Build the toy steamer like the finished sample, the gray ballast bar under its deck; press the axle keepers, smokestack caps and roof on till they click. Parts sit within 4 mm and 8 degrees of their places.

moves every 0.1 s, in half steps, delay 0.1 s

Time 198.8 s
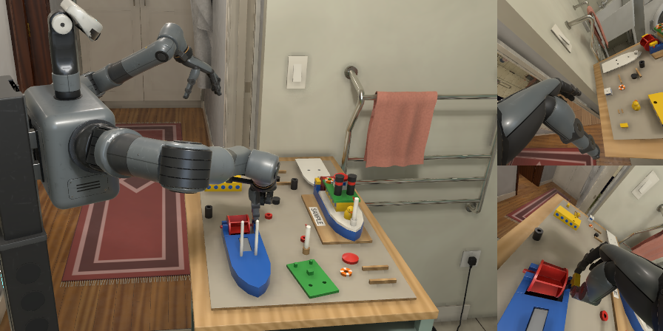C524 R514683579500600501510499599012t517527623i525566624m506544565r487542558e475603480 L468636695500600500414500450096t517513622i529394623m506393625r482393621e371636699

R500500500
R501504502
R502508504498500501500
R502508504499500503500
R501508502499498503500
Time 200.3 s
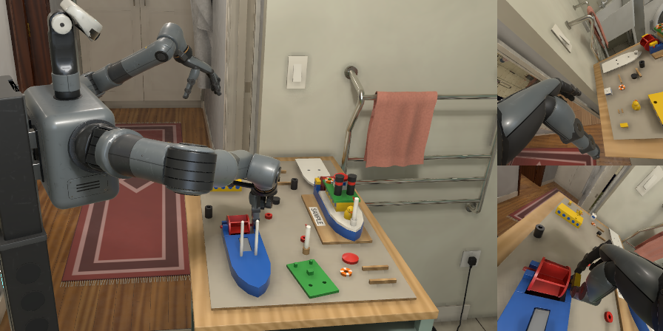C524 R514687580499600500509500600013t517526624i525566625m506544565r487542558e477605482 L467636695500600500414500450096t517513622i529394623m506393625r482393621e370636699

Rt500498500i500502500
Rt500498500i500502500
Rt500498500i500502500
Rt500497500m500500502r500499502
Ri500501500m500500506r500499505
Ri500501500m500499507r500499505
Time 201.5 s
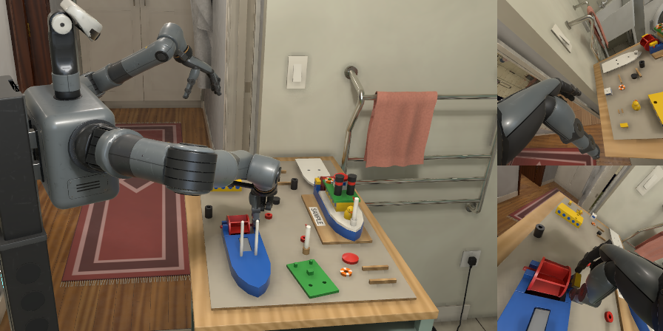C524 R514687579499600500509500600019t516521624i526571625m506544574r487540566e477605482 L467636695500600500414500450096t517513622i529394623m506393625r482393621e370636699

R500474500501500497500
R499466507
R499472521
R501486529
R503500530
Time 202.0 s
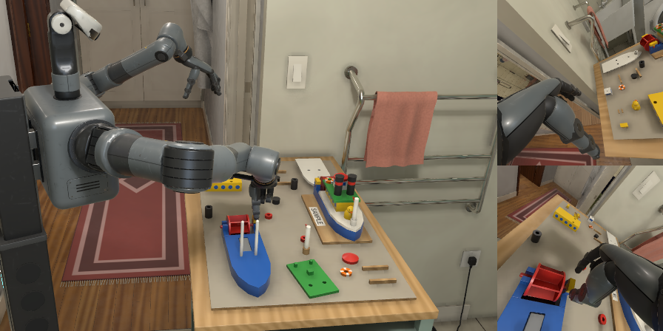C524 R514681581500600500509500600019t516521624i526571625m506544575r487540566e477604482 L467635695500600500414500450096t517513622i529394623m506393625r482393621e371636699

R503504523502500499500
R499502512
hold
hold
hold
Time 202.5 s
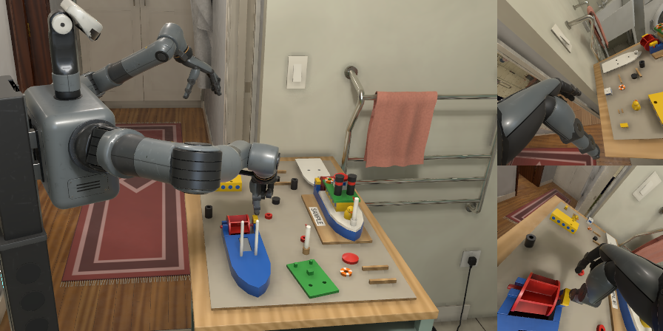C524 R515681586500600501509499600019t516521624i526571625m506544575r487540566e480606484 L467636695500600500414500450096t517513622i529394623m506393625r482393621e370636699

hold
R502504499
R502508499
R501514497
R499520498e503498505
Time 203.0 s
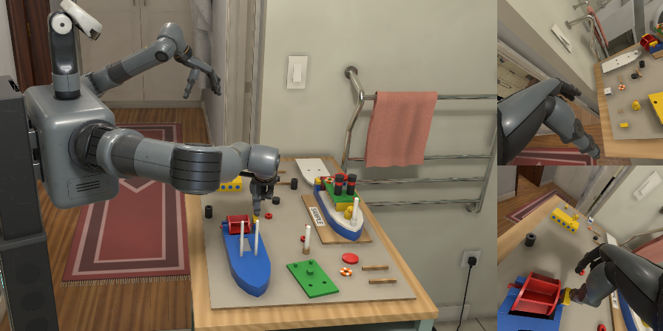C524 R515682586500600501509499600019t516521624i526571625m506544575r487540566e480606484 L467636695500600500414500450096t517513622i529394623m506393625r482393621e370636699

R500522500e505502506
R499532498e506512504
R501538497t501501500e506512504
R501542497
hold
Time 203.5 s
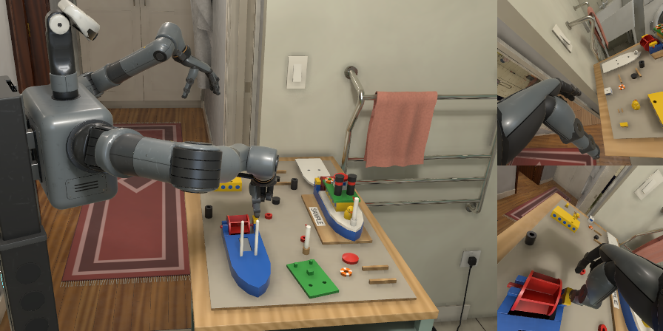C524 R515683587502600500509500600021t516520623i526571625m506544575r487540566e481606485 L466635695501600500414500450096t517513622i529394623m506393625r482393621e371636699

R502540495t502503501 L510502502
R502528495
R502514495
R501496497t502503501
R499480498
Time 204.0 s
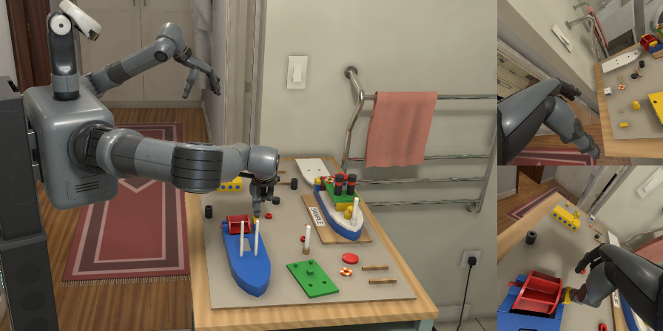C524 R515683586500600499509501600019t517522624i526571625m506544575r487540566e481606485 L467636695500600500414500450096t517513622i529394623m506393625r482393621e371636699

R500478500t501501500
Rt499499500
hold
Rt499498500 L502502499
hold
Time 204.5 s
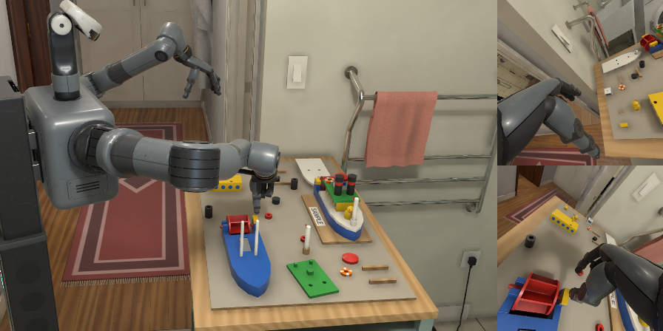C524 R515680586500600501509499600018t517523624i526571625m506544575r487540566e480605484 L467635695500600500414500450096t517513622i529394623m506393625r482393621e371636699

hold
R499474498
R500446500
R500422500
R499408503
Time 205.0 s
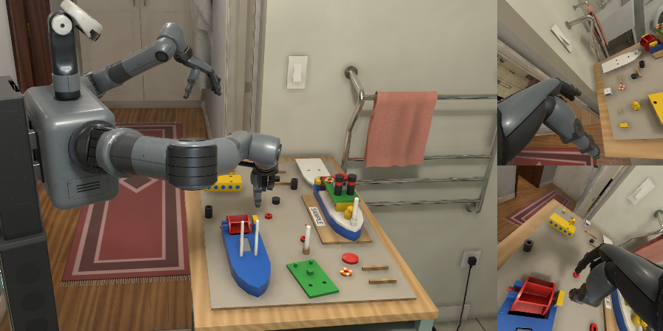C524 R515673586500600501509499600020t517521624i526571625m506544575r487540566e478603483 L468636695500600500414500450096t517513622i529394623m506393625r482393621e371636699

R499402503
R500408500
R500428500
R502450499
R502476499
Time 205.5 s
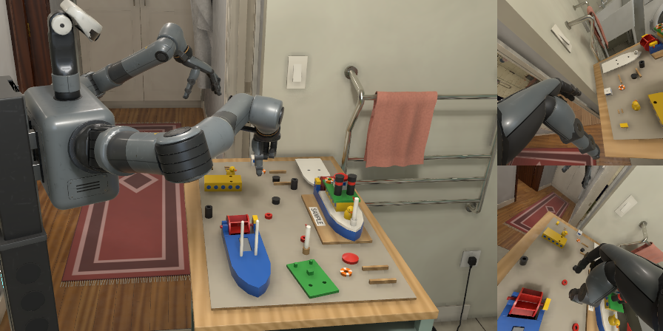C524 R515649586501600501509499600020t517521624i526571625m506544575r487540566e475598482 L467636695500600500414500450096t517513622i529394623m506393625r482393621e371636699

hold
R501500502
hold
B500500499
B500500496
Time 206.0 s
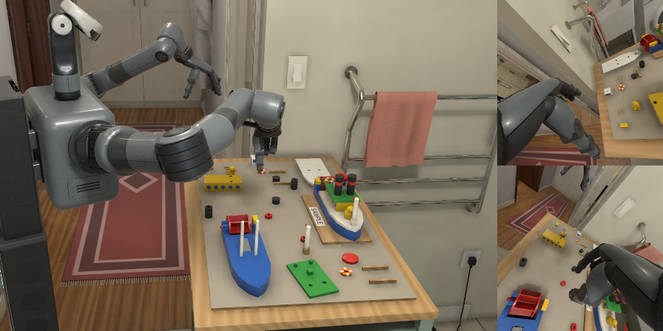C524 R515647586500600501509499600020t517521624i526571625m506544575r487540566e475598482 L468636695500600500414500450096t517513622i529394623m506393625r482393621e371636699

B500500490
B500500483
B500500476
R501500497500502500500 B500500470
B500500464
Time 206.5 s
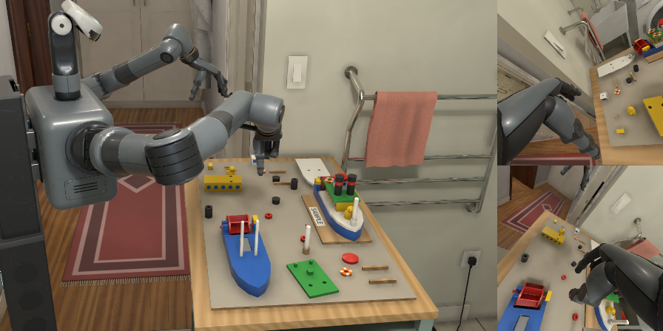C524 R516647579500600501515499599020t517521624i526571625m506544575r487540566e471598478 L475636690500600500411500455096t517513622i529394623m506393625r482393621e377636700

R499500498 L501498497 B500500458
R499500498 B500500452
B500500447
B500500442
R499500498 B500500438
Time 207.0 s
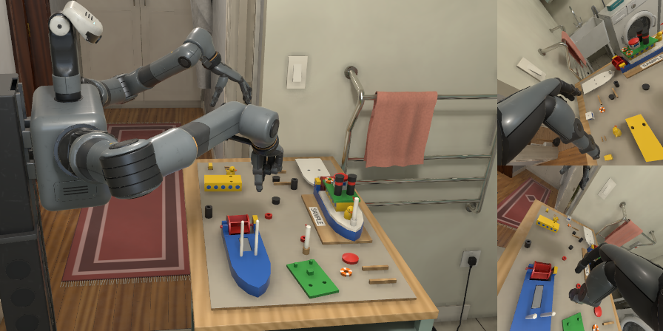C524 R515647554501600501533499594020t517521624i526571625m506544575r487540566e454598464 L495635671500600500404500471096t517513622i529394623m506393625r482393621e399636699

L500500500 B500500433
B500500429
R499500498 B500500426
L501500497 B500500423
B500500420
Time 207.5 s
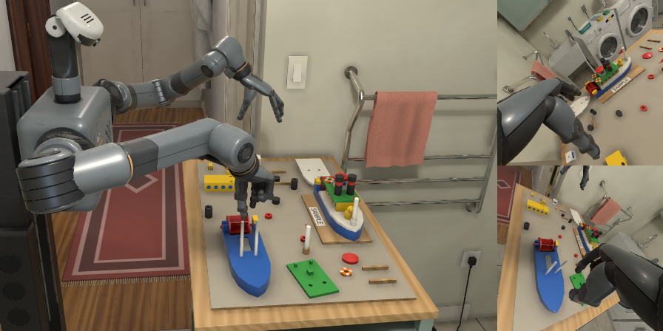C524 R506648519501600500557499582020t517521624i526571625m506544575r487540566e424598449 L518636638500600500400500498096t517513622i529394623m506393625r482393621e432636690

B500500418
B500500417
B500500416
B500500416
B500500416
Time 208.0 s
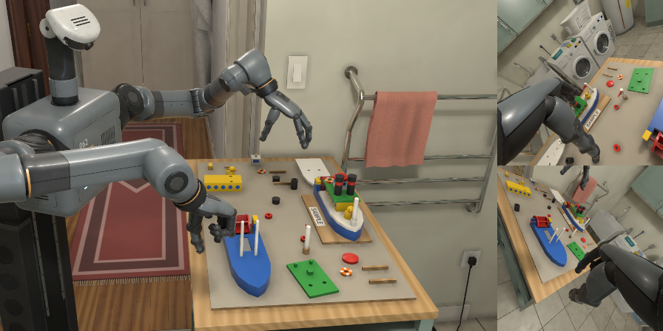C524 R484648483501600500580499561020t517521624i526571625m506544575r487540566e385598442 L532636592500600500404500529096t517513622i529394623m506393625r482393621e466636668

B500500417
B500500418
B500500420
B500500423
B500500426
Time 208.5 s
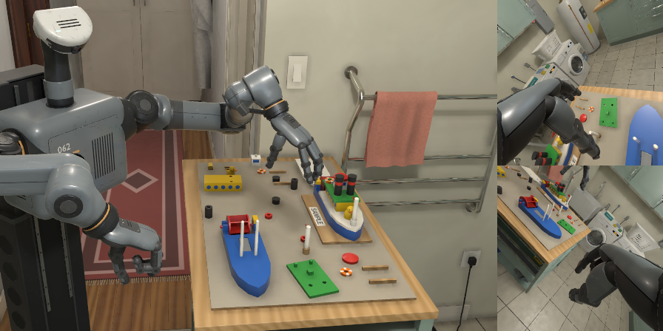C524 R453648455501600500594499533020t517521624i526571625m506544575r487540566e345598447 L532636544500600500418500557096t517513622i529394623m506393625r482393621e493636637

B500500429
B500500434
B500500439
B500500443
L502500504 B500500447
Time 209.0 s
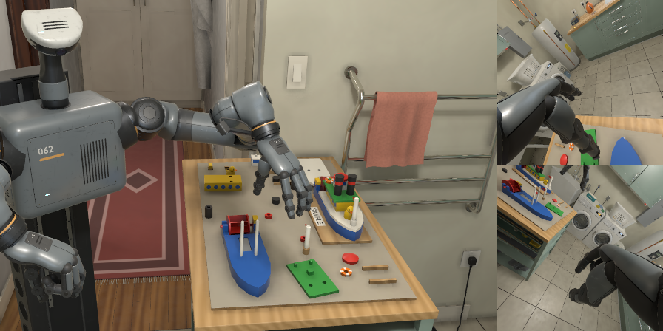C524 R421648441501600500600499508020t517521624i526571625m506544575r487540566e314598461 L520636506500600500435500576096t517513622i529394623m506393625r482393621e507636605

R501500502 B500500453
B500500459
B500500466
R503500501 B500500472
L501498502 B500500478
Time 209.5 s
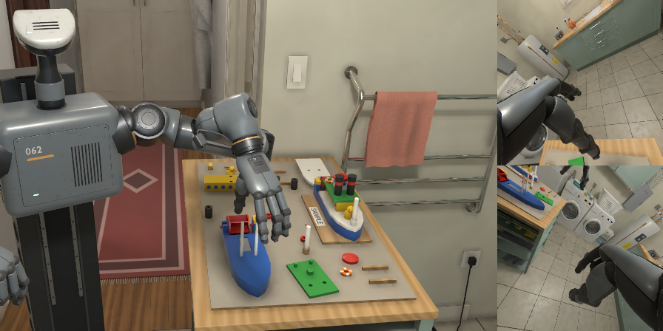C524 R400648437501600500600499491020t517521624i526571625m506544575r487540566e296598475 L508636485500600500448500586096t517513622i529394623m506393625r482393621e511636583

B500500484
R503498501 L502500504 B500500491
B498500497
B490500500
B477500501
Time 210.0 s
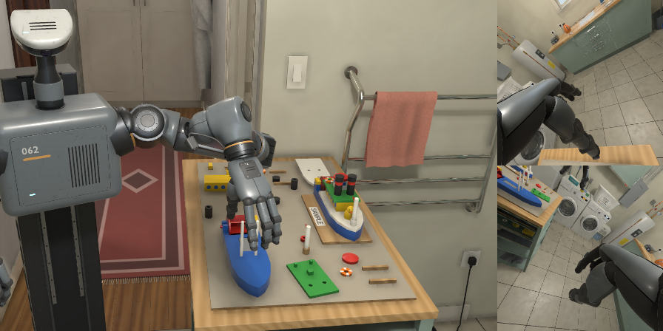C524 R394648436501600500599499487020t517521624i526571625m506544575r487540566e291598479 L505636480500600500452500588096t517513622i529394623m506393625r482393621e512636577

B464500501
R492494511 L492492511 B453500501
B445500501
B441500501
B442500500
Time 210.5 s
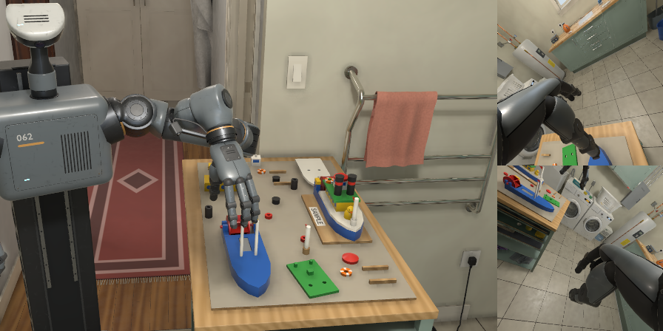C524 R383647458501600500599499487020t517521624i526571625m506544575r487540566e281598498 L493635502500600500452500588096t517513622i529394623m506393625r482393621e501636596

B447500500
B455500500
B466500500
B480500500
B493500501
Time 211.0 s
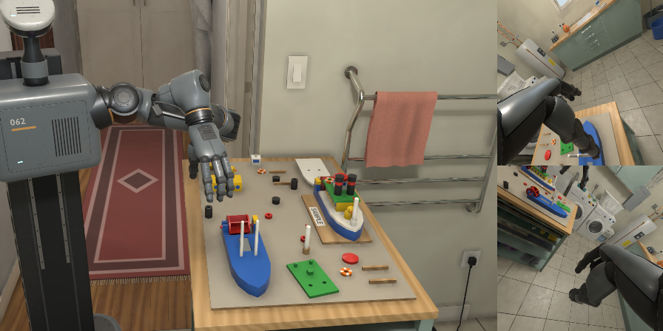C524 R371647480501600499599499487020t517521624i526571625m506544575r487540566e268598521 L481635525500600499452501588096t517513622i529394623m506393625r482393621e489636620

B500500504
B501500509
B501500516
B500500522
B500500527
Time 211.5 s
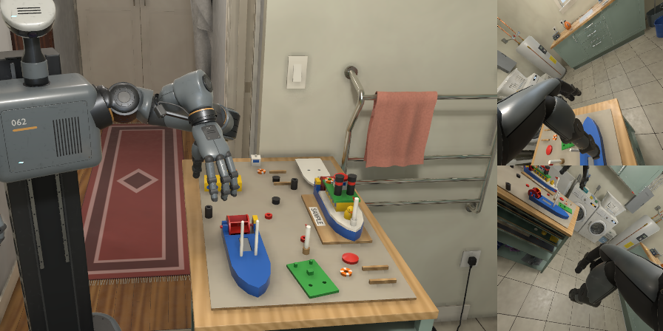C524 R375648480501600500600499491020t517521624i526571625m506544575r487540566e270598521 L484636528500600500449500586096t517513622i529394623m506393625r482393621e488636624

R503500501 L501500502 B500500531
B500500536
R502500499500498500500 L502502499 B500500541
B500500546
L500498504 B500500551
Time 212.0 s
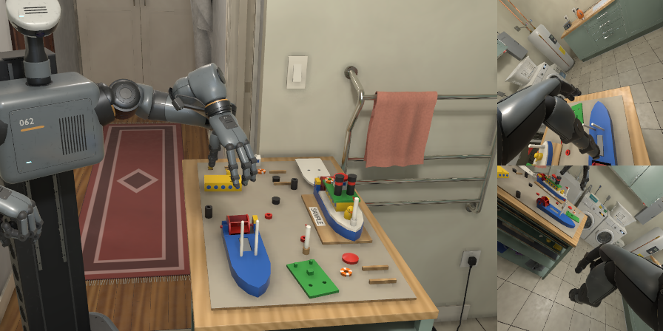C524 R394648484501600500600499505020t517521624i526571625m506544575r487540566e283598510 L494636546500600500438500578096t517513622i529394623m506393625r482393621e485636641

R501500502 B500500555
L501500502 B500500559
B500500563
B500500567
B500500571
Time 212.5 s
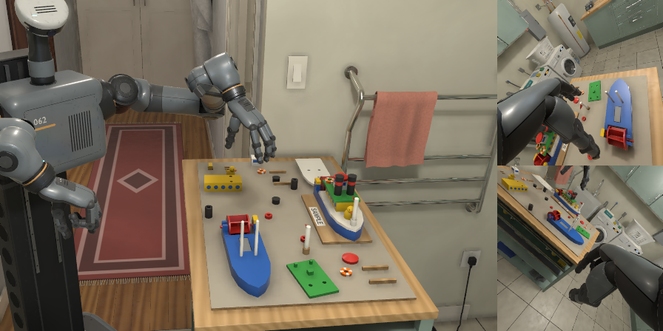C524 R422648495501600500596499528020t517521624i526571625m506544575r487540566e307598496 L506636579500600500422500562096t517513622i529394623m506393625r482393621e476636668

R501498502 B500500574
B500500576
L501500502 B500500578
B500500580
B500500583
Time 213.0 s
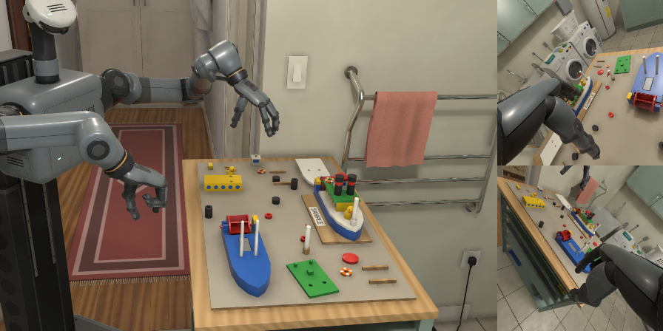C524 R453648518501600500584499554020t517521624i526571625m506544575r487540566e342598486 L510636623500600500407500538096t517513622i529394623m506393625r482393621e456636699

B500500584
B500500585
B500500586
B500500586
B500500585
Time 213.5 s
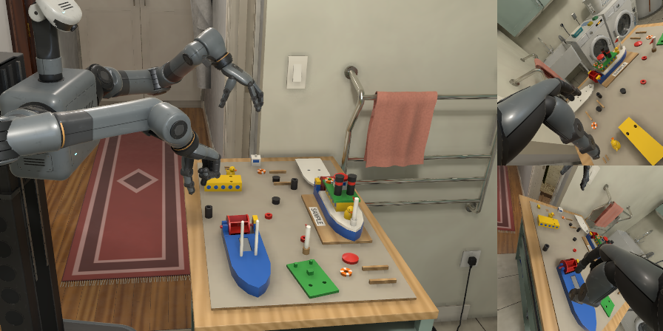C524 R478648554501600500563499578020t517521624i526571625m506544575r487540566e383598488 L499636671500600500400500506096t517513622i529394623m506393625r482393621e424636725

B500500584
B500500583
B500500582
B500500581
B500500579
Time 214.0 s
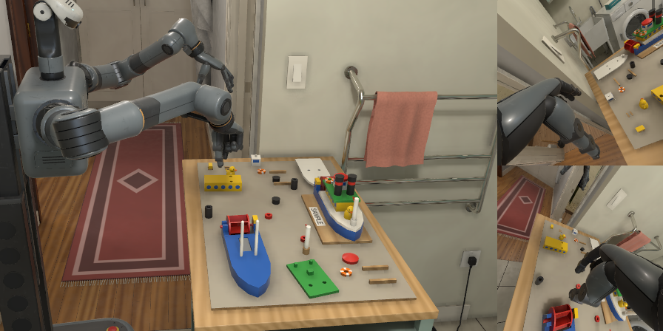C524 R491647595501600501535499594020t517521624i526571625m506544575r487540566e421598502 L474636712500600500403500474096t517513622i529394623m506393625r482393621e385636741

B500500576
B500500573
B500500570
B500500566
B500500562
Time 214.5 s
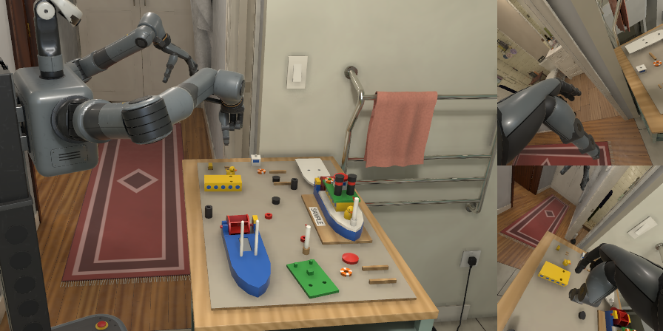C524 R491647629501600501510499599020t517521624i526571625m506544575r487540566e450598525 L444636739500600500413500450096t517513622i529394623m506393625r482393621e348636743

B500500558
L501500497 B500500554
B500500550
R501500497 B500500545
B500500540
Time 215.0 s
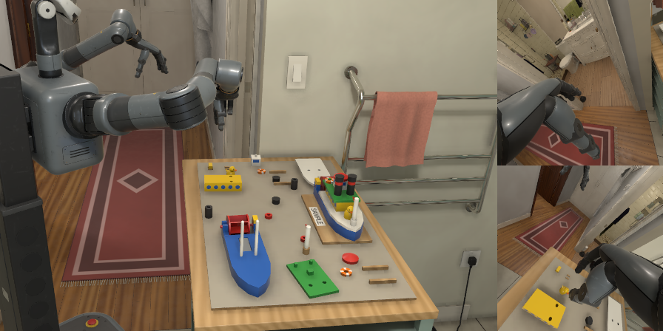C524 R484647660500600501486499599020t517521624i526571625m506544575r487540566e467598547 L412636755500600500427500431096t517513622i529394623m506393625r482393621e320636738

B500500535
B500500530
L502498499 B500500525
B500500519
R501500497 L502500499 B500500514
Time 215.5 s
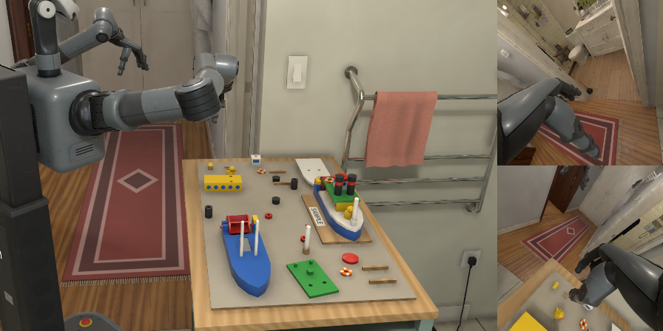C524 R477647675500600501474499597020t517521624i526571625m506544575r487540566e475598562 L395635761500600500436500423096t517513622i529394623m506393625r482393621e304636732

B500500508
hold
hold
B500500500
R500506500 L500506500
R500520500e500518500 L500520500e500520500
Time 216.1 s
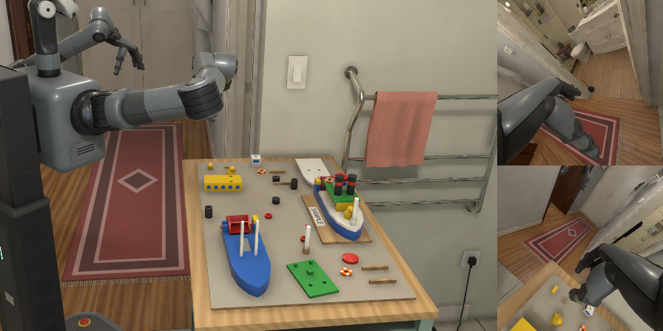C524 R476648677500600501472499596020t517521624i526571625m506544575r487540566e476598565 L392636761500600500438500422096t517513622i529394623m506393625r482393621e301636730

R500536500e500536500 L500536500e500536500
R500542500e500544500 L500542500e500542500
R500538500e500540500 L500538500e500540500
R500526500e500532500 L500526500e501530502
hold
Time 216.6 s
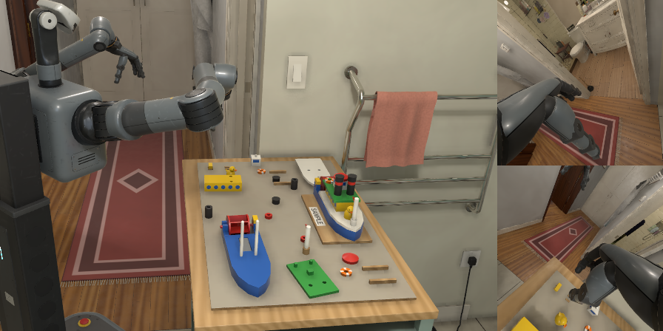C524 R476657677500600501472499596020t517521624i526571625m506544575r487540566e476606565 L392645761500600500438500422096t517513622i529394623m506393625r482393621e300645730

hold
hold
hold
hold
R502524508497508504500t500498499i500503500
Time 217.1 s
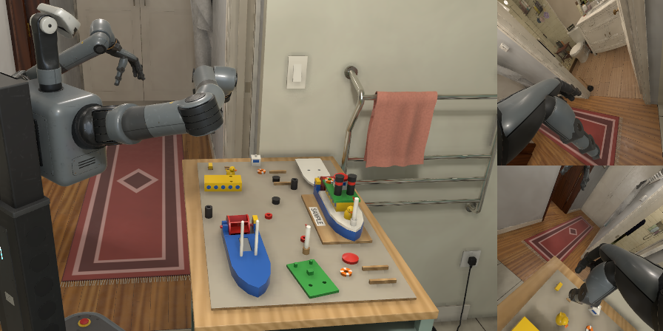C524 R476658677500600501472499596020t517521624i526571625m506544575r487540566e476608565 L392646761500600500438500422096t517513622i529394623m506393625r482393621e301646730

R503548519496518506500
R506566526496526509500t500498500
R507578528496530511500
R507582528496530511500
R506578526498528510500
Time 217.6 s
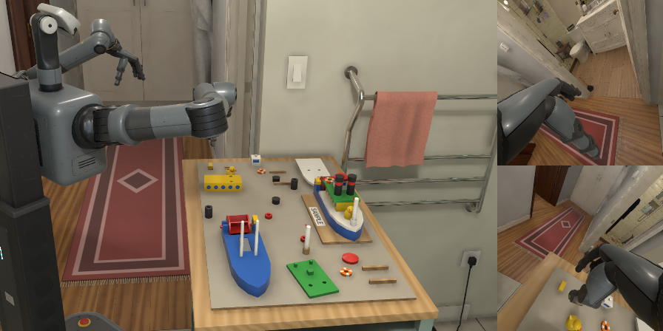C524 R477674683492600498493501600023t517519624i526574625m506544575r487540566e480612570 L392646762500600500438500422096t517513622i529394623m506393625r482393621e301646730

R504566522500524509500
R503552514499518507500
R501530506499510503500
hold
hold
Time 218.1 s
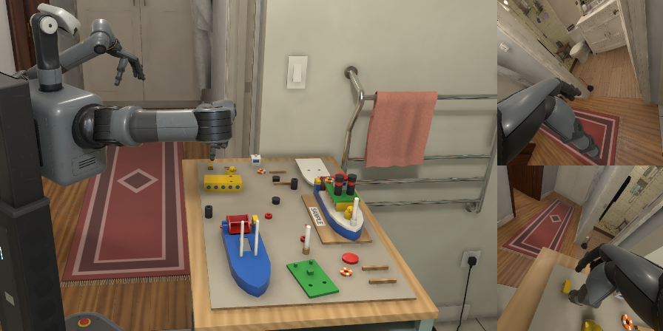C524 R478687687485599498509503600023t517519624i526574625m506544575r487540566e483619576 L392646762500600500438500422096t517513622i529394623m506393625r482393621e301646730

hold
R499520498503496501500
R497542499503490501500e504508507
R493550499
R493542499
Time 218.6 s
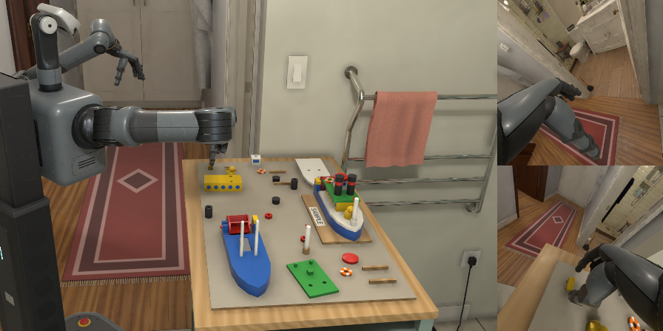C524 R478693687485599499505502600023t517519624i526574625m506544575r487540566e484620577 L392646761500600500438500422096t517513622i529394623m506393625r482393621e301646730

R496524497
hold
hold
R500500500t500504500i500498500
Rt500506500i499496500
hold
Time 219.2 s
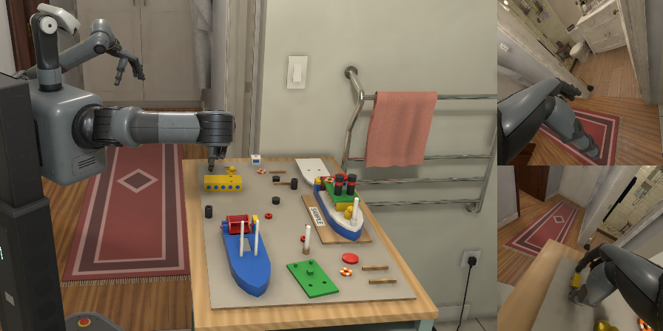C524 R477697687485599499505502600022t517520624i526573625m506544575r487540566e484622577 L392646761500600500438500422096t517513622i529394623m506393625r482393621e301646730

Rt500505500i500496500
Rt500504500i500496500
Rt500499500i500496500
Ri499496500
Rt500502500i500499500
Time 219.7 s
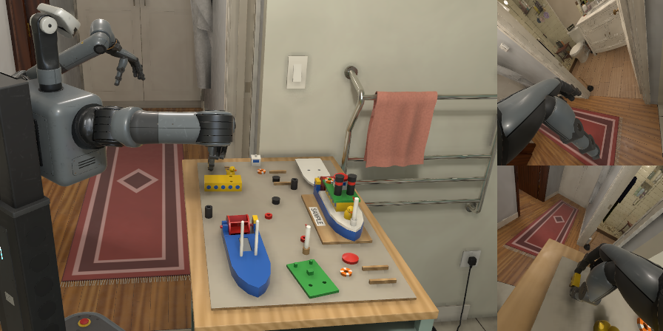C524 R477697687485599499505502600014t517525624i525567625m506544575r487540566e484622577 L392646761500600500438500422096t517513622i529394623m506393625r482393621e301646730

Rt501508499i500497499m500500499r500500499
Rt501510498i500496499m500500497r500500497
Ri500494498
Rm500500497r500500497
Rm500500497r500500497
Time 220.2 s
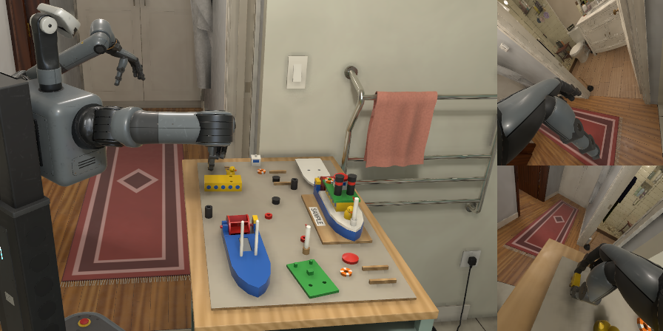C524 R477697687485599499505502600012t516527624i525566625m506544572r487540564e484622577 L392646761500600500438500422096t517513622i529394623m506393625r482393621e301646730

Rm500500497r500500497
Rm500500497r500500497
R500498500
R500486500m500500497r500501498
R504474500
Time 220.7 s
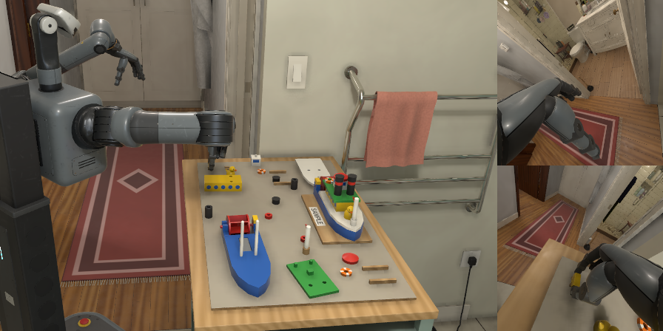C524 R477697687485599499505502600012t516527623i525566624m506544568r487540560e484622577 L392646761500600500438500422096t517513622i529394623m506393625r482393621e301646730

R533468495499502498500
R564466489499504498500
R580466485499504498500
R585470482499504498500
R581490484499504498500
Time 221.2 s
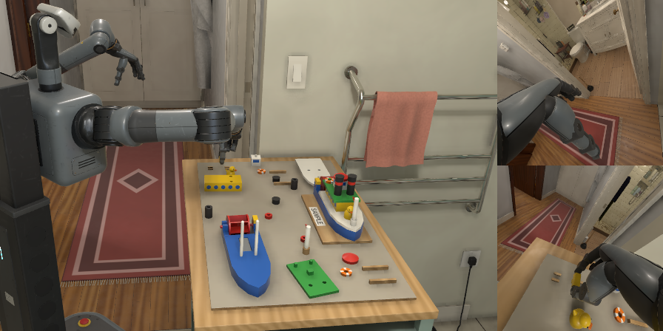C524 R489689685486599499507502600012t516527623i525566624m506544566r487541558e483618575 L392646762500600500438500422096t517513622i529394623m506393625r482393621e300646730

R572514487499504498500
R545534491
R521542496
R506528499
hold
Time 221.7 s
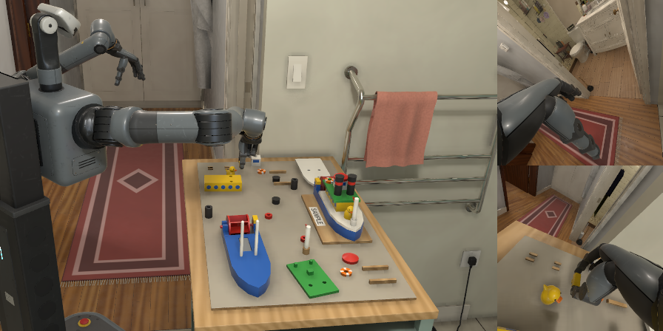C524 R504693681487599499509502600012t516527623i525566624m506544566r487541558e484620576 L392646762500600500438500422096t517513622i529394623m506393625r482393621e301646730

hold
R499498498
hold
R500502500
R500506500499500503500
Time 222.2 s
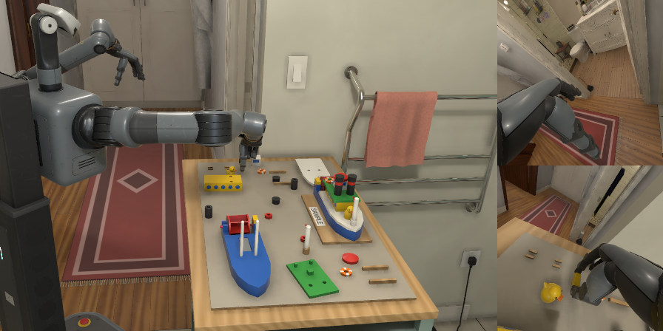C524 R504694681487599499510502600012t516527623i525566624m506544566r487541558e484621576 L392646761500600500438500422096t517513622i529394623m506393625r482393621e301646730

R500508500
R501508502
R500508500
R500506500
R500504500
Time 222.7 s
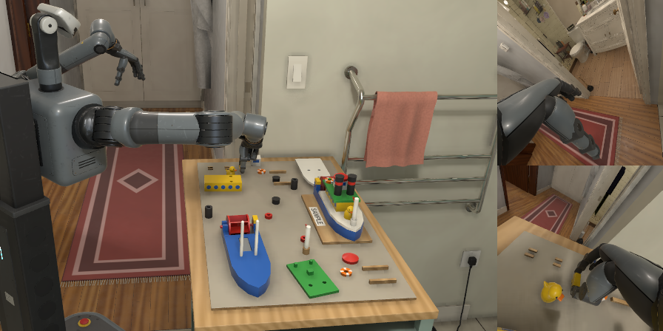C524 R504696681486599498510503599012t516527623i525566624m506544566r487541558e484622577 L392646762500600500438500422096t517513622i529394623m506393625r482393621e301646730

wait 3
Rt501503499i500497499
Rt500501500i500499500
Rt500499500i500501500
Rt500498500i500502500
Rt500498500i500502500
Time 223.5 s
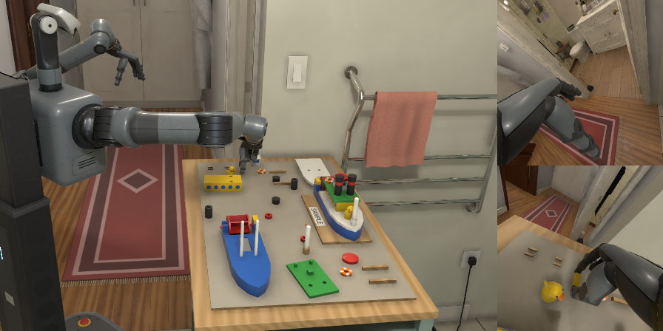C524 R504697681486599498510503599013t516526623i525567625m506544566r487541558e484622577 L392646762500600500438500422096t517513622i529394623m506393625r482393621e301646730

Rt500497500i500503500
Rt500496500i500503500m500500502r500499502
Ri500503500m500500505r500499505
Rt501497500m500500506r500499506
Rm500500506r500500505
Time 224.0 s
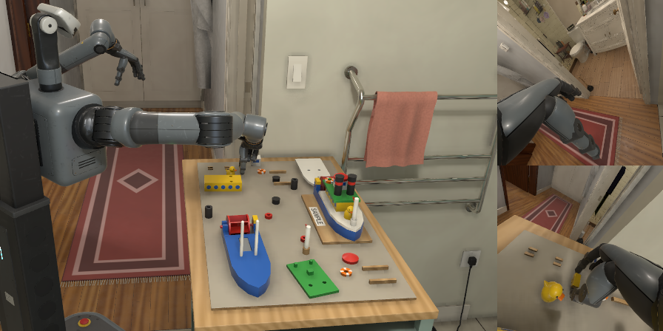C524 R504697681486599498510503600020t516522623i526571625m506544568r487540561e484622577 L392646762500600500438500422096t517513622i529394623m506393625r482393621e301646730

Rm500500504r500500503
Rr500500502
Rm500500501
Rm500500501
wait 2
R500490500i500501500e499488503
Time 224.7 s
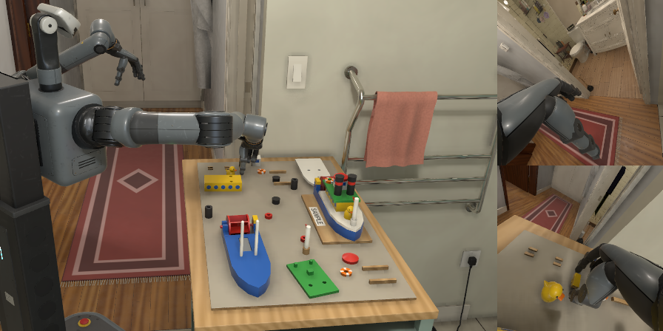C524 R504697681486599498510503599022t517520623i526572625m506544575r487540566e484622577 L392646762500600500438500422096t517513622i529394623m506393625r482393621e301646730

R502474499e498484501
R504462500
R504456500
R503456501
R503462501
